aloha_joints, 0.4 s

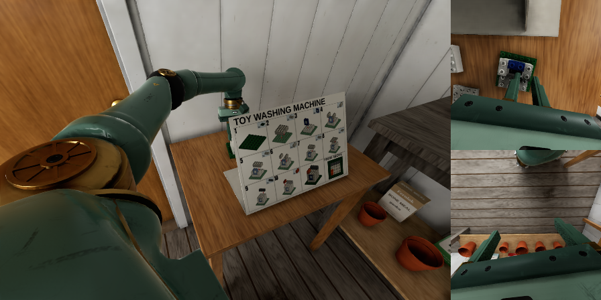R joints 103 55 -84 122 -125 118 -153, 431 -227 965, 0 0 -100, 0 100 0, 110. L joints 94 59 -101 47 143 -102 82, 519 535 835, -11 -23 -97, -91 42 0, 23. Torso joints 256. Base. Head 55 42. Camera 149 69 1297, 43 61 -67, 82 -57 0
[1.649, 1.024, -1.768, 0.817, 2.488, -1.778, 1.436, 0.21, 1.790, 0.958, -1.459, 2.128, -2.186, 2.062, -2.662, 1.00, 0.256, 0.000, 0.000, 0.000, 0.959, 0.732]

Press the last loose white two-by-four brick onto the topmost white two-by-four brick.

[1.789, 1.206, -1.771, 1.105, 2.440, -1.834, 1.658, 0.42, 1.790, 0.958, -1.459, 2.129, -2.186, 2.062, -2.661, 1.00, 0.256, 0.000, 0.000, 0.000, 0.958, 0.732]
